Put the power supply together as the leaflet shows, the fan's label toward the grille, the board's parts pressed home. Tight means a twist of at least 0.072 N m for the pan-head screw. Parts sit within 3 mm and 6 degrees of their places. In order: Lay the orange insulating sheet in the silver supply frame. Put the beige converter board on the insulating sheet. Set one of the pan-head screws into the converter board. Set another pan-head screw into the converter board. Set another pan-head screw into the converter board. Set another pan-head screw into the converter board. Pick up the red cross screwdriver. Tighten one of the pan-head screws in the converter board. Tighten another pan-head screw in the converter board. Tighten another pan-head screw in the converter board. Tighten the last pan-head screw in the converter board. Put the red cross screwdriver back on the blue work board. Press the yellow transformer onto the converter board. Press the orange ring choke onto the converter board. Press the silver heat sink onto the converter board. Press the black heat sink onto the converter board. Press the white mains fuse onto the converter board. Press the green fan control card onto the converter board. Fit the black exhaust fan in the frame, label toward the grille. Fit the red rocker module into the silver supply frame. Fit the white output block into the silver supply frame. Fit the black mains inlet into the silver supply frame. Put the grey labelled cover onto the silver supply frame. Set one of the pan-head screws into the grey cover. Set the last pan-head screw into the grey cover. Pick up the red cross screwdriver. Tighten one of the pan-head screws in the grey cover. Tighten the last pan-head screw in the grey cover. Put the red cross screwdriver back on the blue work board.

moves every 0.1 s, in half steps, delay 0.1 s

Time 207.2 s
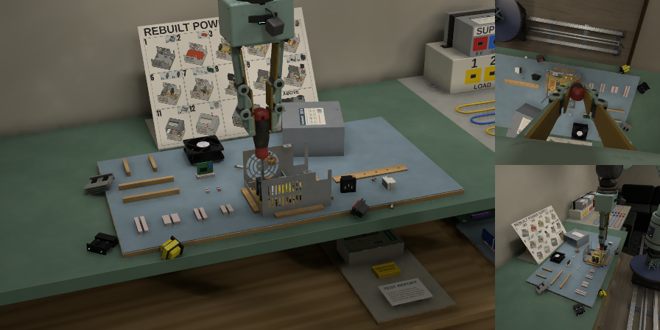C528 R506652580502600501406502466030e619542568

R501510502
hold
hold
R498504501500536500500
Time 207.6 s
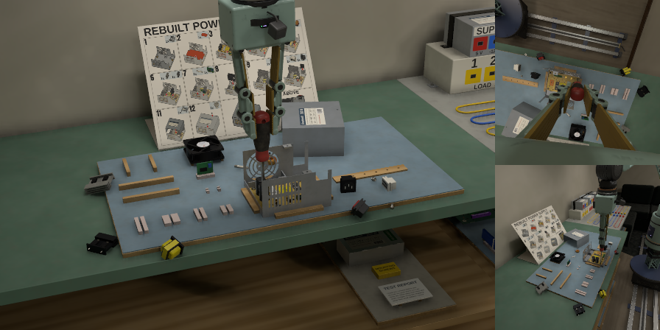C528 R506653580501600500406501465030e619542568

R498504501500570500500
R498504501500582500500
R498504501500582500500
R498504501500582500500
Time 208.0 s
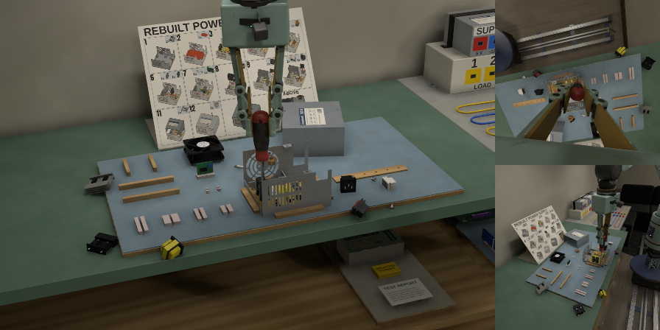C528 R506653581502600499402502521030e619542568

R498504501500582500500
R498504501500582500500
R498504501500582500500
R498504501500582500500
